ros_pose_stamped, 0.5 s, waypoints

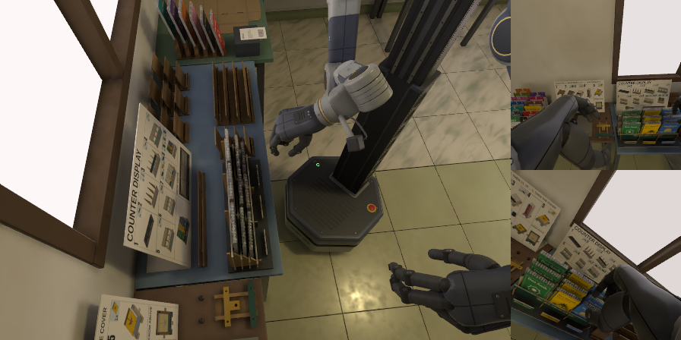R 452 -21 1136, 11 -10 -99, 74 -66 15, 10, tips 15 29 124, 15 65 125, 6 43 74, -10 40 66, -22 39 59. L 531 309 1286, -13 -55 -83, -93 34 -9, 57, tips 15 -11 124, 24 -82 125, 6 -83 125, -10 -40 66, -22 -39 60. Base. Camera 768 221 1750, -33 -36 -87, -72 69 -1
right_pose: {position: {x: 0.4522, y: -0.0212, z: 1.1360}, orientation: {x: 0.911, y: 0.406, z: 0.032, w: 0.069}}
right_gripper: {position: 0.0101}
right_thumb: {thumb_x: 0.0152, thumb_y: 0.0291, thumb_z: 0.1237}
right_index: {index_x: 0.0155, index_y: 0.0649, index_z: 0.1252}
right_middle: {middle_x: 0.0064, middle_y: 0.0434, middle_z: 0.0742}
right_ring: {ring_x: -0.0100, ring_y: 0.0403, ring_z: 0.0660}
right_little: {little_x: -0.0217, little_y: 0.0393, little_z: 0.0595}
left_pose: {position: {x: 0.5312, y: 0.3085, z: 1.2860}, orientation: {x: 0.536, y: -0.791, z: 0.201, w: 0.216}}
left_gripper: {position: 0.0565}
left_thumb: {thumb_x: 0.0149, thumb_y: -0.0109, thumb_z: 0.1240}
left_index: {index_x: 0.0236, index_y: -0.0824, index_z: 0.1253}
left_middle: {middle_x: 0.0060, middle_y: -0.0826, middle_z: 0.1253}
left_ring: {ring_x: -0.0098, ring_y: -0.0402, ring_z: 0.0661}
left_little: {little_x: -0.0215, little_y: -0.0392, little_z: 0.0599}
base: {forward: 0.0000, left: 0.0000, turn_left: 0.000}

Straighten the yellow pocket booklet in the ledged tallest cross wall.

finished: true
